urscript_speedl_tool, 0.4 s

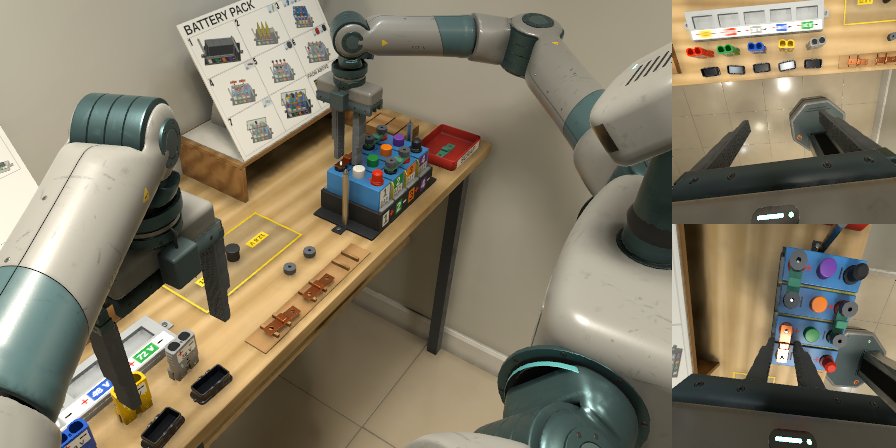R 28 681 1101, 0 100 -1, 81 0 -58, 34. L -169 511 431, 0 100 0, 53 0 85, 128. Base. Camera 803, 0 62 79, 100 0 0

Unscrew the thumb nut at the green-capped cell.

speedl(in_tool([0.007, 0.023, -0.083, 0.00, 0.00, 0.28]), a=5) # right
rq_move(187) # right
speedl(in_tool([0.000, 0.000, 0.000, 0.00, 0.00, 0.00]), a=5) # left
rq_move(0) # left
set_base([0.000, 0.000, 0.000])
